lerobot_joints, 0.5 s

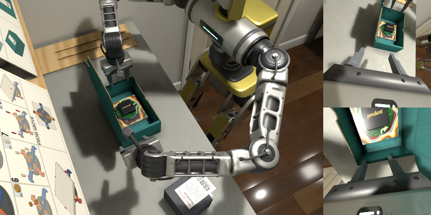R joints 81 50 -87 116 83 -89 -18, 388 -185 93, 0 0 -100, 99 -11 0, 60. L joints 76 43 -69 76 118 -81 -66, 512 138 181, -10 -69 -71, -99 11 3, 70. Torso joints 389. Base. Camera 699 539 1037, -33 -45 -83, -82 57 2
{"right_j1.pos": 80.7, "right_j2.pos": 50.4, "right_j3.pos": -87.3, "right_j4.pos": 116.1, "right_j5.pos": 82.7, "right_j6.pos": -88.8, "right_j7.pos": -18.0, "right_grip.pos": 54, "left_j1.pos": 76.0, "left_j2.pos": 42.6, "left_j3.pos": -69.2, "left_j4.pos": 75.8, "left_j5.pos": 118.2, "left_j6.pos": -80.6, "left_j7.pos": -65.7, "left_grip.pos": 64, "t1.pos": 389.3, "forward.pos": 0.0, "left.pos": 0.0, "turn_left.pos": 0.0}

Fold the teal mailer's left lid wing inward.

{"right_j1.pos": 80.3, "right_j2.pos": 50.3, "right_j3.pos": -87.6, "right_j4.pos": 115.9, "right_j5.pos": 82.3, "right_j6.pos": -88.4, "right_j7.pos": -18.2, "right_grip.pos": 54, "left_j1.pos": 75.7, "left_j2.pos": 24.2, "left_j3.pos": -62.5, "left_j4.pos": 37.4, "left_j5.pos": 126.6, "left_j6.pos": -90.8, "left_j7.pos": -87.6, "left_grip.pos": 64, "t1.pos": 388.6, "forward.pos": 0.0, "left.pos": 0.0, "turn_left.pos": 0.0}
